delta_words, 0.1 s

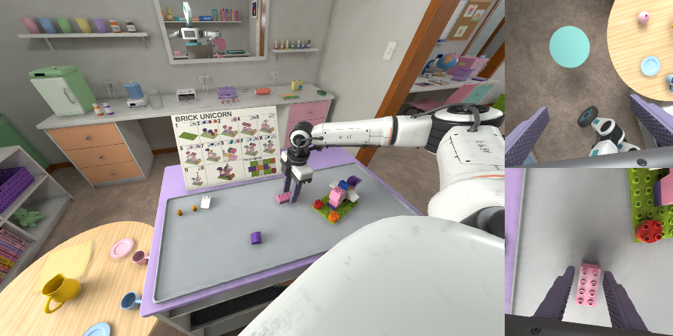R 143 503 437, 0 100 0, 32 0 -95, 46. L -510 352 -239, 0 100 0, -7 0 100, 128. Base. Head -37 40. Camera 531, 0 65 76, 100 0 0

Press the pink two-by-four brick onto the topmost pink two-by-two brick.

R down 4 tipaway 0 L right 0 E501500
